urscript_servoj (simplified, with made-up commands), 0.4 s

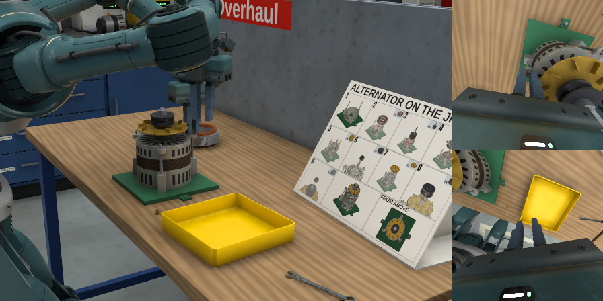R joints 111 54 -98 117 -75 92 -158, 389 -211 237, 0 0 -100, 65 -76 0, 18. L joints 113 10 -125 88 -63 63 159, 470 30 133, 0 0 -100, -100 -9 0, 9. Torso joints 406. Base. Camera -105 -1289 547, 43 85 -31, 89 -45 1
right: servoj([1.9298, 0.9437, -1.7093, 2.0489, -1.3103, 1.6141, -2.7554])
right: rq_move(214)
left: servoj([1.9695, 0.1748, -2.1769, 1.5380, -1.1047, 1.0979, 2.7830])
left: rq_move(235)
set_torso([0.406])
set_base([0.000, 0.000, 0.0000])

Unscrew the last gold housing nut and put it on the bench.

left: servoj([1.9694, 0.1765, -2.1767, 1.5382, -1.1058, 1.0990, 2.7815])
left: rq_move(200)
set_base([0.000, 0.000, 0.0001])
